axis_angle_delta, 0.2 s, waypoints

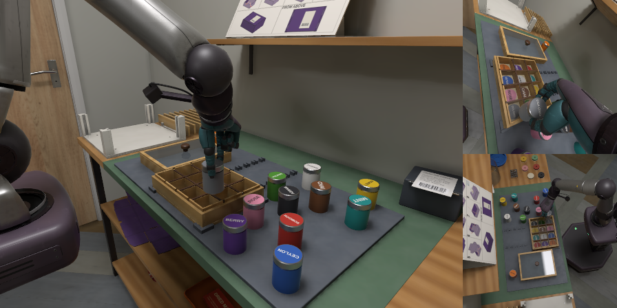R 422 -89 144, 0 -1 -100, 71 71 0, 41, tips 15 17 124, 24 73 125, 6 71 125, -10 43 56, -22 42 51. Base. Camera 93 -549 394, 59 72 -37, 77 -64 -1

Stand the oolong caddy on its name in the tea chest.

position: -1.1 1.7 -1.5; rotation: 0.55 0.76 0.35 0.3; gripper: 2.6; thumb: 0.1 1.6 -0.3; index: -0.1 -0.8 -0.2; middle: 0.0 -0.7 -0.3; ring: 0.0 0.0 0.0; little: 0.0 0.0 0.0
base: 0.0 0.0 0.0
